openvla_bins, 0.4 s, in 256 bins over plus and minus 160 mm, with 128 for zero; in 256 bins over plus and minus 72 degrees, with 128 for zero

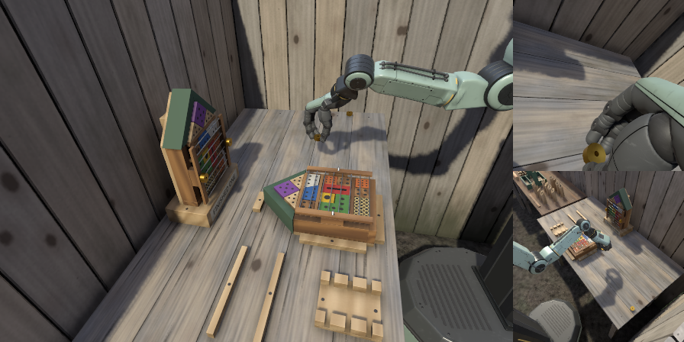R 205 -117 966, 10 80 59, -53 -46 71, 19, tips 18 37 148, 30 75 150, 8 75 149, -14 51 67. Base. Camera 637, -10 -80 -59

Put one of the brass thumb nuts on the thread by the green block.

114 146 105 124 98 106 9 129 130 128 128 128 128 128 128 128 128 128 128 128 128 128
